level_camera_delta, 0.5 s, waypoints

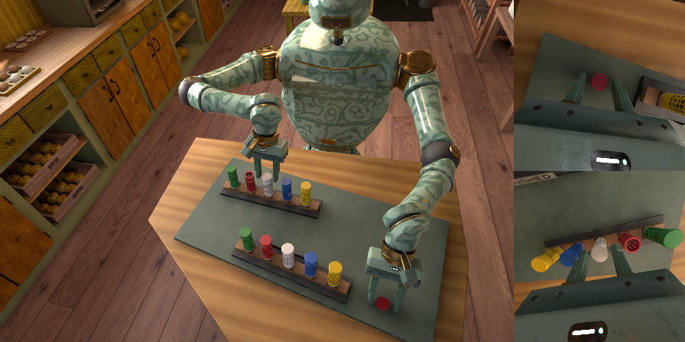R -43 685 606, -6 98 -16, -93 0 36, 41. L 215 777 270, -18 87 -46, -93 0 36, 46. Base. Camera 808, -8 74 67, 99 11 0

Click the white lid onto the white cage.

R498484495500500500500 L500500500 B500500500
